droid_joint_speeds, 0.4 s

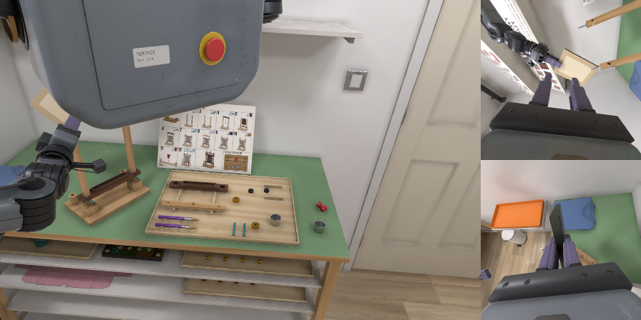R joints 76 38 -84 101 -44 -7 -92, 559 -6 1275, 32 64 -70, 86 -51 -7, 15. L joints -6 50 -76 127 53 9 72, 322 84 1229, 87 -48 10, 32 40 -86, 36. Torso joints 784. Base. Camera -492 219 1593, 65 -55 -52, -62 -78 5

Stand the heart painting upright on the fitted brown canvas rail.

[0.24, -0.46, -0.25, -0.55, -0.38, 0.12, -0.41, 1.00, 0.00, 0.00, 0.00, 0.00, 0.00, 0.00, 0.00, 0.61, 0.000, 0.000, 0.000, 0.000]
